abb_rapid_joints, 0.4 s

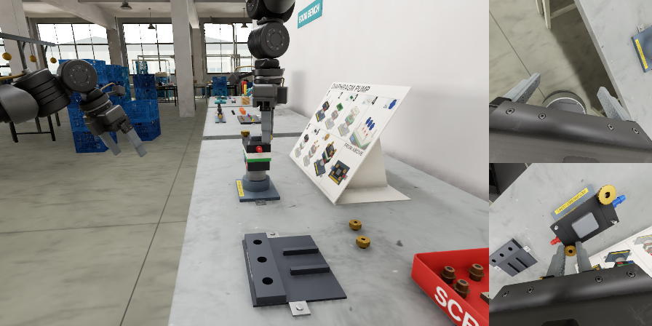R joints 81 17 -103 72 -73 -3 35, 580 -176 156, 0 0 -100, 94 34 0, 21. L joints -6 2 -16 121 0 -90 16, 427 157 111, 40 -11 -91, -3 -99 11, 110. Torso joints 912. Base. Camera -7 -512 298, 79 54 -29, 56 -83 -2
T_ROB_R: MoveAbsJ [81.1,17.5,-102.9,72.2,-72.5,-3.5,35.2], vmax, fine, tool0;
T_ROB_R: g_MoveTo 20.6;
T_ROB_L: MoveAbsJ [-5.9,2.1,-16.5,121.2,0.4,-90.2,16.1], vmax, fine, tool0;
T_ROB_L: g_MoveTo 110.0;
Set_torso [911.6];
Set_base [0.0,0.0,0.0];

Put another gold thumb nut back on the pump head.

T_ROB_R: MoveAbsJ [81.0,17.5,-102.4,72.3,-73.0,-3.8,92.4], vmax, fine, tool0;
T_ROB_R: g_MoveTo 0.0;
T_ROB_L: MoveAbsJ [-5.9,2.0,-16.4,121.3,0.4,-90.2,16.0], vmax, fine, tool0;
Set_base [-0.2,-0.1,0.0];
